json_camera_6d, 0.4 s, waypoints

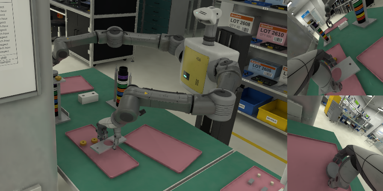R -597 -79 1753, -9 90 43, -99 -11 2, 58, tips 13 14 134, 26 88 135, 7 88 136, -11 43 72. L -142 193 1201, -9 90 42, 74 34 -57, 53, tips 13 -16 134, 25 -85 135, 7 -85 135, -11 -43 64. Base. Camera 755, 9 -90 -43
{"right": {"position": [-0.597, -0.079, 1.753], "rotation": [-0.066, 0.424, -0.903, -0.994, -0.107, 0.023], "gripper": 0.058, "thumb": [0.013, 0.014, 0.134], "index": [0.026, 0.088, 0.135], "middle": [0.007, 0.088, 0.136], "ring": [-0.011, 0.043, 0.072]}, "left": {"position": [-0.142, 0.193, 1.201], "rotation": [0.662, -0.266, 0.701, 0.745, 0.342, -0.573], "gripper": 0.053, "thumb": [0.013, -0.016, 0.134], "index": [0.025, -0.085, 0.135], "middle": [0.007, -0.085, 0.135], "ring": [-0.011, -0.043, 0.064]}, "base": [0.000, 0.000, 0.000]}

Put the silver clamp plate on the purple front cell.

{"right": {"position": [-0.597, -0.079, 1.753], "rotation": [-0.066, 0.424, -0.903, -0.994, -0.108, 0.023], "gripper": 0.058, "thumb": [0.013, 0.014, 0.134], "index": [0.026, 0.089, 0.135], "middle": [0.007, 0.088, 0.136], "ring": [-0.010, 0.043, 0.071]}, "left": {"position": [-0.132, 0.106, 1.248], "rotation": [0.438, -0.352, 0.827, 0.894, 0.262, -0.363], "gripper": 0.038, "thumb": [0.014, -0.034, 0.131], "index": [0.025, -0.076, 0.134], "middle": [0.007, -0.076, 0.133], "ring": [-0.011, -0.045, 0.060]}, "base": [0.000, 0.000, 0.000]}
